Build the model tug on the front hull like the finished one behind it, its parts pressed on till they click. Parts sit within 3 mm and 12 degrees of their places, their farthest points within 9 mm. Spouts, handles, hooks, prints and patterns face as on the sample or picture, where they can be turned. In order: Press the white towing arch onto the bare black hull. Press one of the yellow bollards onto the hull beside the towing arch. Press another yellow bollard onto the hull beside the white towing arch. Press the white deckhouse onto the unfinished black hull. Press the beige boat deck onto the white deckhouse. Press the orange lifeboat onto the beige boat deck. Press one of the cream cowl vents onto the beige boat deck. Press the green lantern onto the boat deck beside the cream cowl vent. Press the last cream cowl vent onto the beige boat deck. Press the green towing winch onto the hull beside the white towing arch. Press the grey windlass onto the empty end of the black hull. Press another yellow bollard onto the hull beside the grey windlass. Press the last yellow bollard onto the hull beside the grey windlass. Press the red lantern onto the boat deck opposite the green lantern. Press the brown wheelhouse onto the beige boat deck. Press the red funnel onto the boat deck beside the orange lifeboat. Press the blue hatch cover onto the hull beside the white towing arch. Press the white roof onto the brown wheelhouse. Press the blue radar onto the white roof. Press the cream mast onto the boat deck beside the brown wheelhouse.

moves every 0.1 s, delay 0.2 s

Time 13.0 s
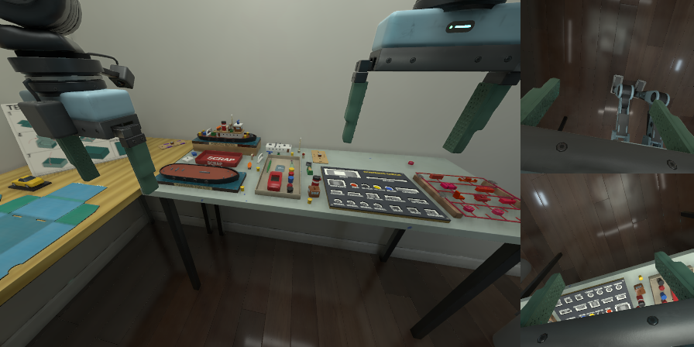C531 R547521303500600499404500529110e592495248 L447537305500600500596500472110e384489262 E516531

hold
R500498500 L500498500
R500493499e501503506 L500493500e501492497
R500486499e501501509 L500486499e501484496
R500481499e500495507 L500481499e501478495
R500476499e497487504 L500477499e502476495
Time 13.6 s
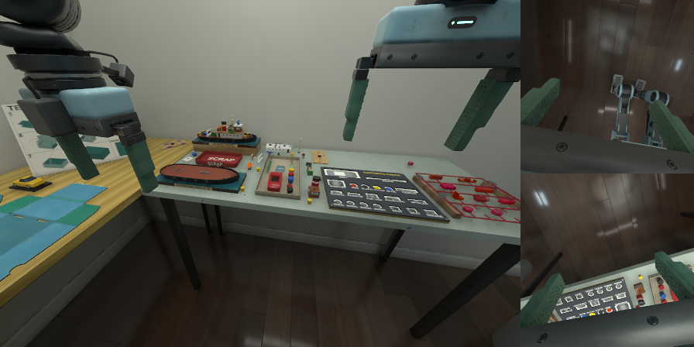C531 R547520304500600499404500529110e592498251 L447536306500600500596500472110e385489261 E516531

R500473500501500500500e494481500 L500473500500500500500e503475495
R499475500e495478498 L500475500e503477496
R499479500e496479497 L500479500e502479497
R500481500e497480497 L500482500e501480497
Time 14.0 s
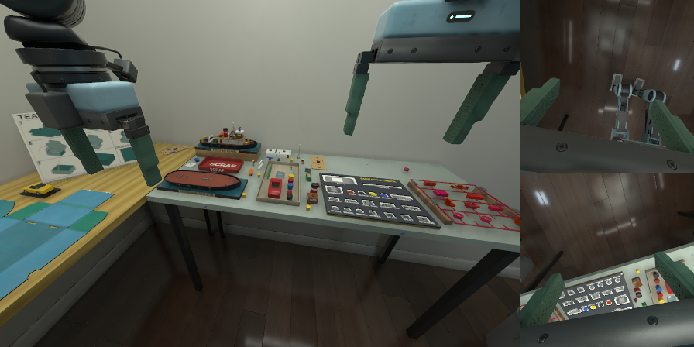C531 R548518306500600500404500529110e591501254 L448535308500600500596500472110e387489262 E516531

R500481500e497481498 L500481500501500500500e501480497
R500480500e496480498 L500479500e501479497
R500479500e496479498 L500479500e502479498
R500481500e497480498 L500481500e502479498
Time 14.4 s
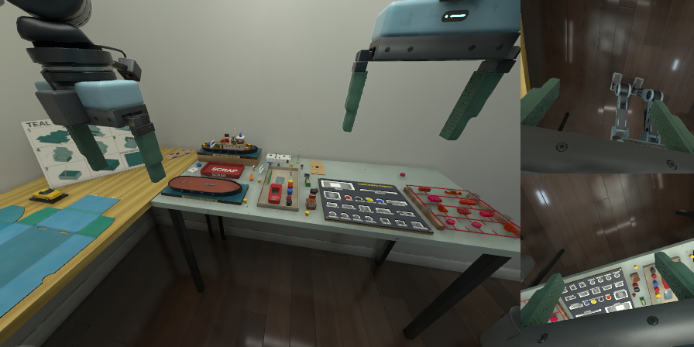C531 R549518308500600500404500529110e590500255 L448534311500600501596500472110e388488263 E516531

R500480500e497480498 L500480500e502479498
R500480501e497480498 L500480500e502479498
R500481500e497479498 L500480500e501479498
R500480500e497479497 L500480500e502478498
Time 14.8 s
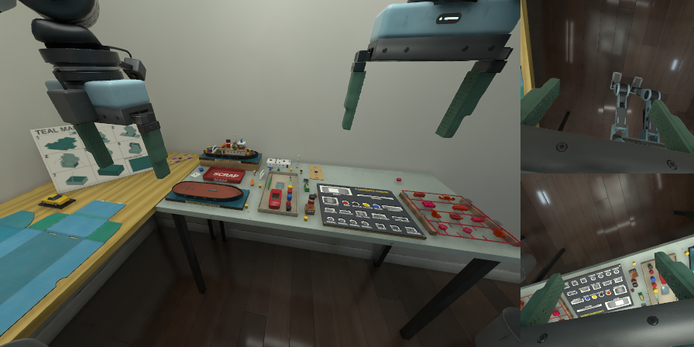C531 R549518311500600500404500529110e589500256 L449535313500600501596500472110e389487264 E516531

R500480501e496480498 L500481501e502477498
R501485501e498482498 L500485501e502478500
R501492501499500500500e501486498 L500491501499500500500e501482501
R501498501 L501497501
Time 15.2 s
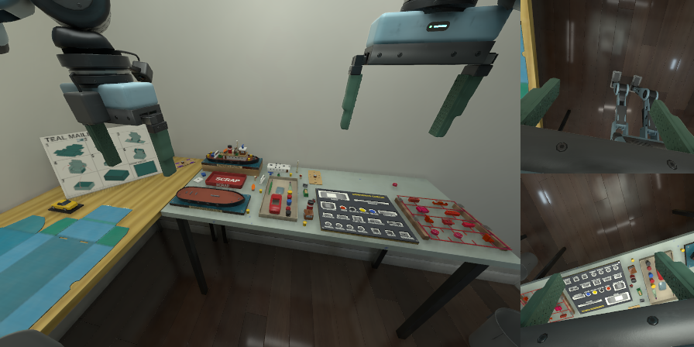C531 R550521315500600500404500529110e589502259 L450537317500600500596500472110e391488267 E516531

R500501501
hold
hold
R500498499
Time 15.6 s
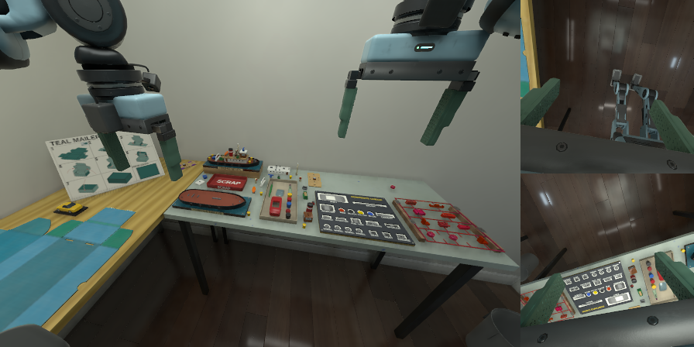C531 R551523316500600499404500529110e590502259 L451539318500600500596500472110e392488268 E516531

R500498500
R501488500e493489495
R502477499500500500495e487479490
R516483493500502500500e504485486
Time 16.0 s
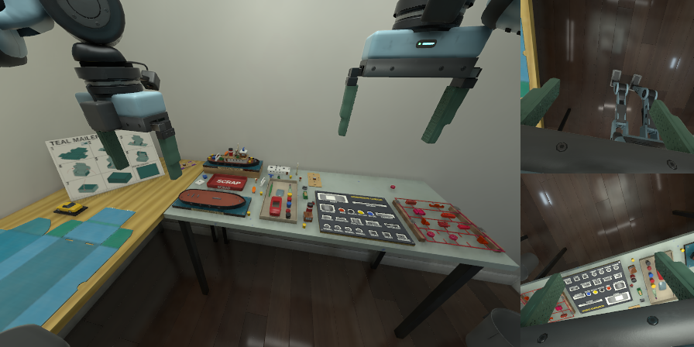C531 R551521316500600499404500529110e588500258 L451539318500600500596500472110e392488268 E516531

R534499487500505500500e528498483
R548519485500508500495e546510480
R552531484500511500500e551516476
R551536483500513500495
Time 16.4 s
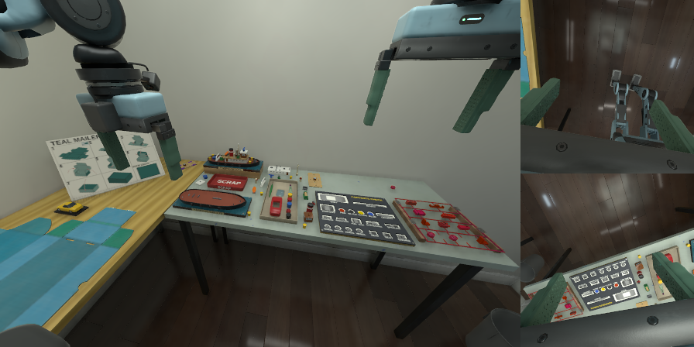C531 R563520311500600499406500535100e598499251 L451539318500600500596500472110e392488268 E516531

R549536483500514500500 L499500500
R549535483500513500495
R550537483500513500500
R550537483500514500495e532522469
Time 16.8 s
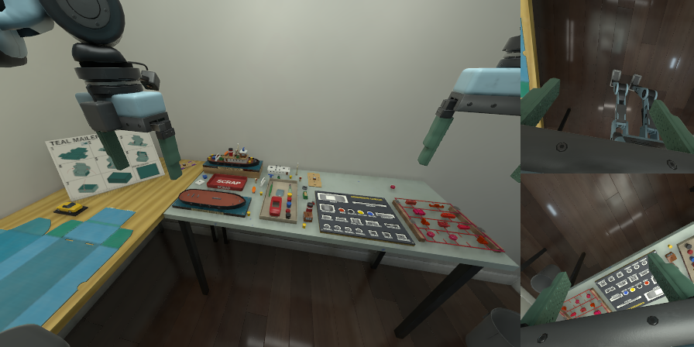C531 R585536304500600499415500553090e618508240 L451539318500600500596500472110e392488268 E516531

R550537483500514500500e528521468
R548537483500513500495
R546540484500513500500
R538547487500513500495
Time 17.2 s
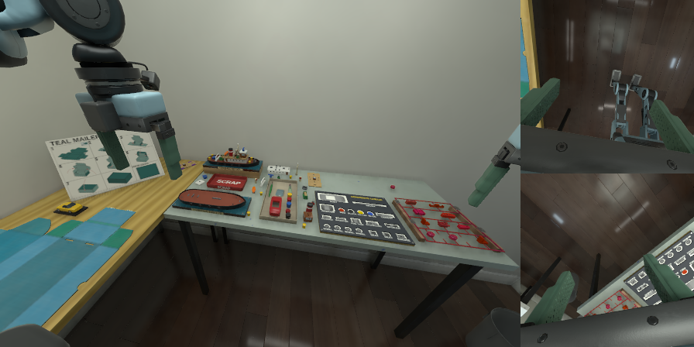C531 R607553296500600499428500569080e631519226 L451539318500600500596500472110e392488268 E516531

R529554491500513499500
R517559495499512499495e509520487
R506562498500511500500
R501563500500507500495
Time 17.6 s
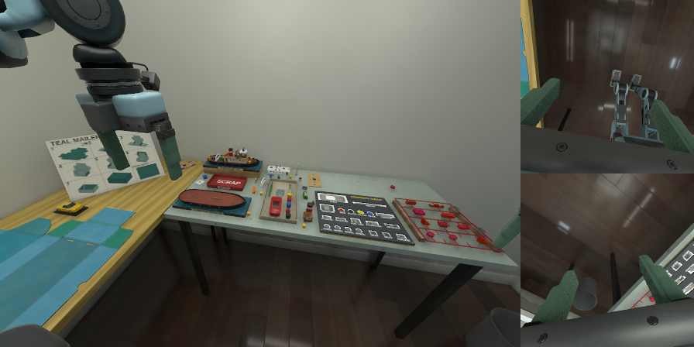C531 R620579291500600499444501583070e637530218 L451539318500600500596500472110e392488268 E516531

R500563500500503500500
R500561500500501500495
R500558500e501517504
R500546500501500500495e500512504
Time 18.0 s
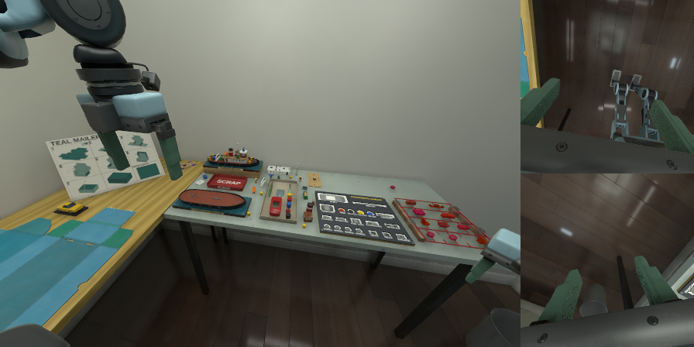C531 R620604291500600498449501586060e639539218 L451539318500600500596500472110e392488268 E516531

R500531500e500509503
R500517500500499500495e499504504
hold
R500498501501500500495
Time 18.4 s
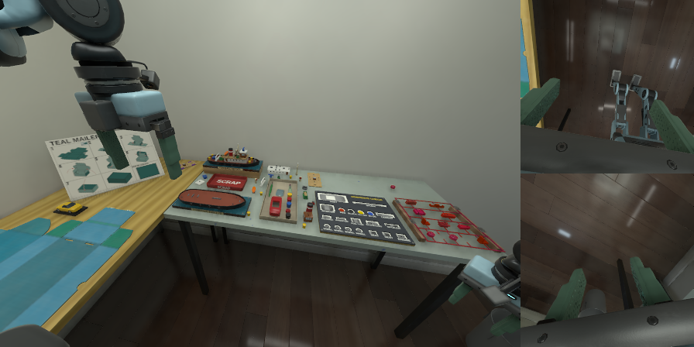C531 R620619290500600498448501586050e639543219 L451539318500600500596500472110e392488268 E516531

hold
R500499500500500500495
hold
R500500500500500500495
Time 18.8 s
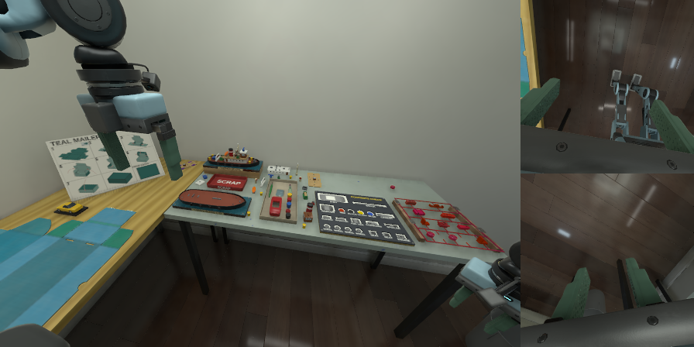C531 R620619291500600499448501585040e639543219 L451539318500600500596500472110e392488268 E516531

R500500500 B502500501
R500500500500500500495 B507502507
B516505515
R499500502500500500495 B525507523
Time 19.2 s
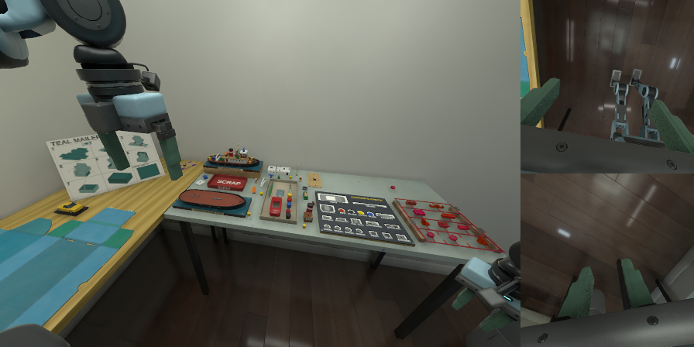C531 R620619291500600499448501586030e639544220 L451539318500600500596500472110e392488269 E516531

R499501503 B534510530
R500501502499500500497 B542513537
B548515543
B553516548
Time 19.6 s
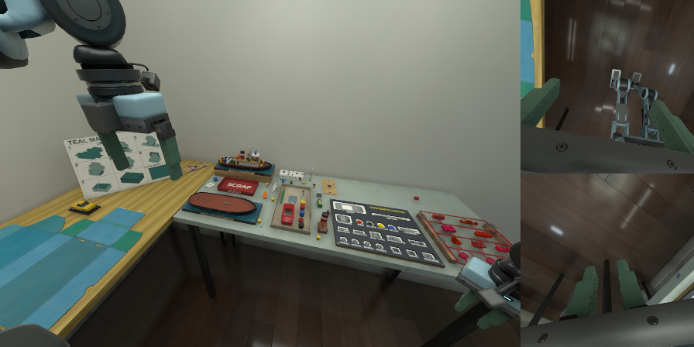C531 R620619291500600499448501586022e638544220 L450539318500600500596500472110e391488269 E516531

B558518553
B562520556
B564521558
B566521560
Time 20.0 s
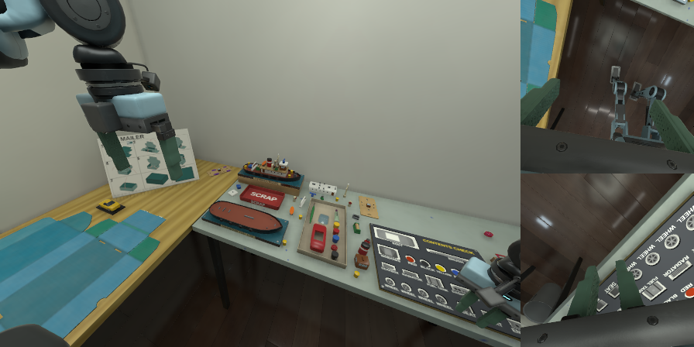C531 R620619291500600499448501586022e638543220 L450539318500600500596500472110e391488268 E516531

B566521560
B564521558
B561520556
B558519553
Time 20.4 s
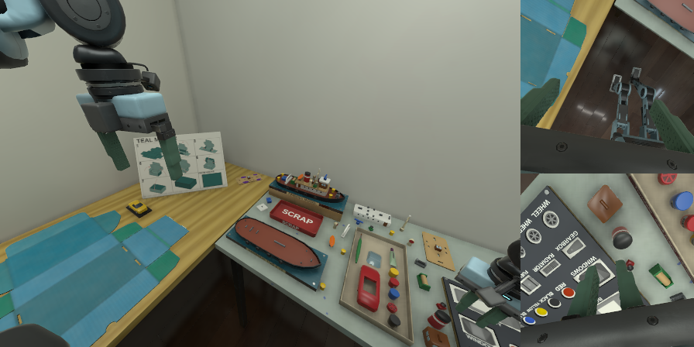C531 R620619291500600498448501586022e639543213 L450539318500600500596500472110e393488267 E516531

B553517549
B548515544
B541513538
B534510531
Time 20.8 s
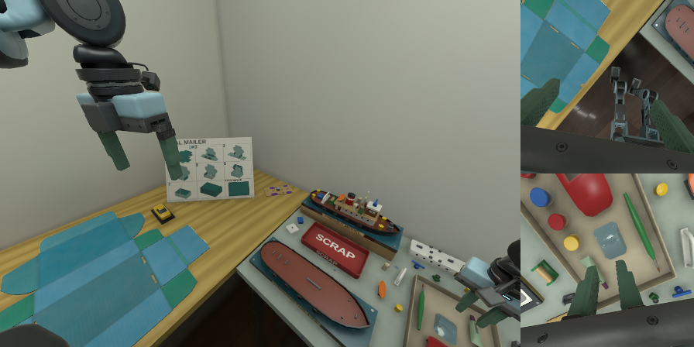C531 R620619291500600498448502586022e639543215 L451539318500600500596500472110e393488267 E516531

B526507523
R500499498501500500500 B518505515
B508502508
hold
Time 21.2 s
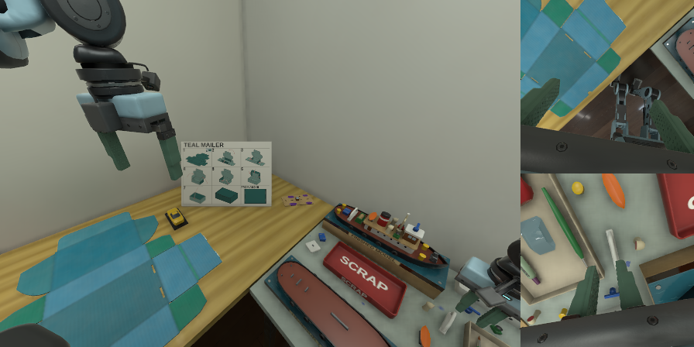C531 R620619291500600498448501586022e639543219 L451539318500600500596500472110e392488268 E516531

R500499498
hold
hold
hold
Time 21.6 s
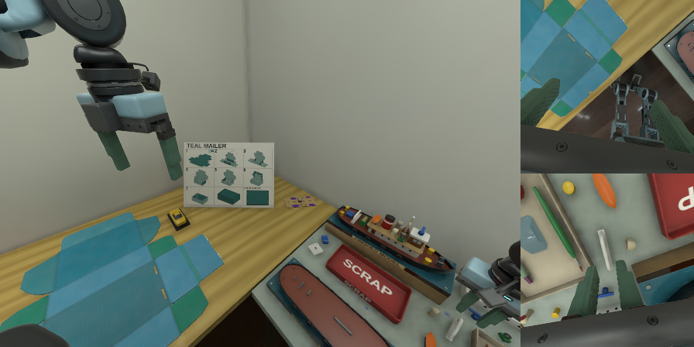C531 R620619291500600499448501586022e639544220 L451539318500600500596500472110e392488269 E516531

hold
hold
E496502
E478511
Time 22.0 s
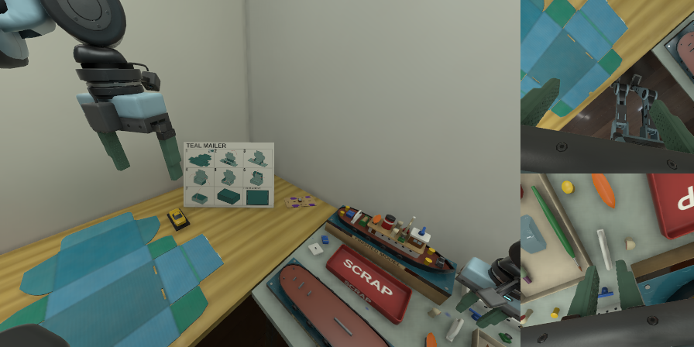C531 R620619291500600499448501586022e639543219 L451539318500600500596500472110e392488268 E516531

E447526
E413542
E386555
E372562
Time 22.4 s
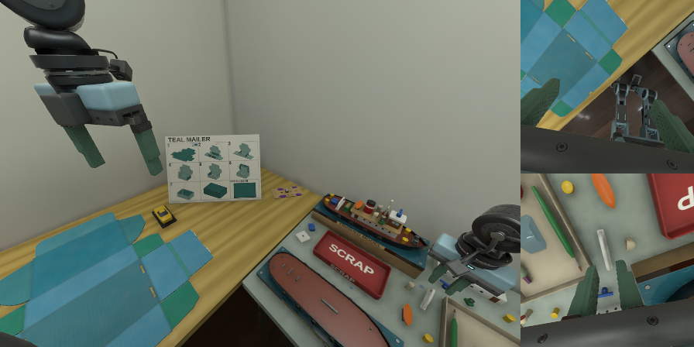C536 R606617312500600499434501575022e638541245 L435537308500600500599500489110e386486249 E506536

E375561
E393552
E426536
hold
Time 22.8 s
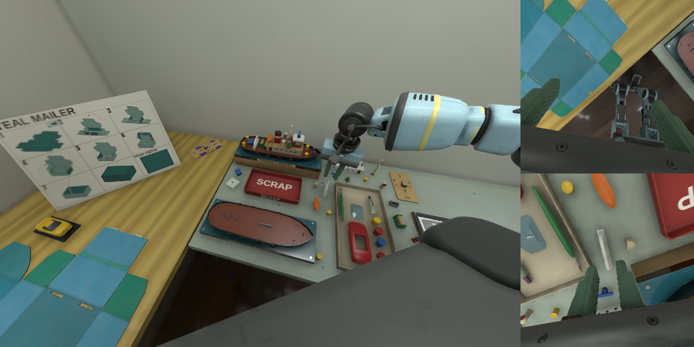C552 R543611359501600499404501526022e606536320 L402531262500600500589500545110e393480186 E473552

hold
hold
hold
hold
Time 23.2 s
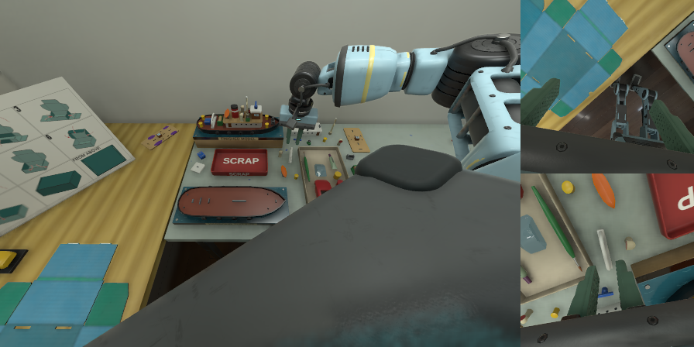C555 R531610363501600499402501517022e597535330 L399530254500600500584500554110e398479177 E468554

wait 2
R502512500
R503526500
R503535500
R502536500
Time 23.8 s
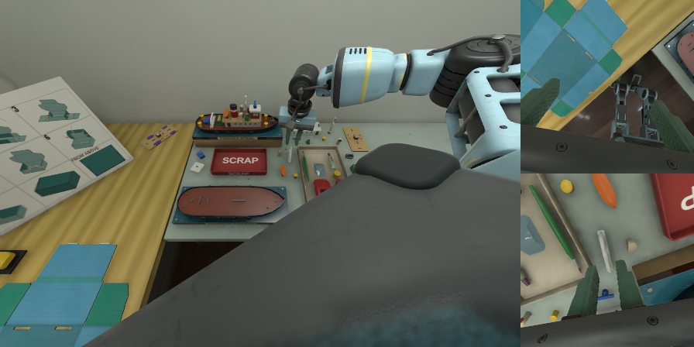C555 R532615363501600499402501517022e597537331 L399530253500600500584500554110e398479177 E468554

R501529499
R500518500
R500508500
hold
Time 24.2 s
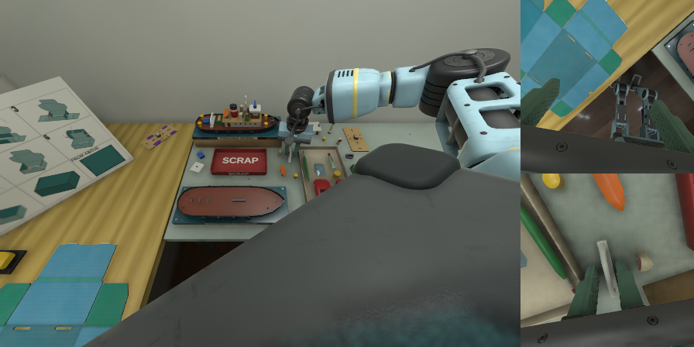C555 R532628363501600499402501517022e595541332 L399530253500600500584500554110e398479177 E468554

hold
R500500500500500500495
hold
R500500500500500500495
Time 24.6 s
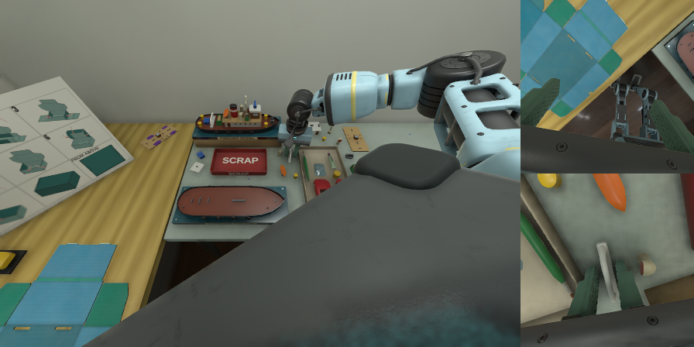C555 R532628363501600499402501517017e595542332 L399530253500600500584500554110e398479177 E468554

hold
R500499500500500500497
hold
R500500500500500500497
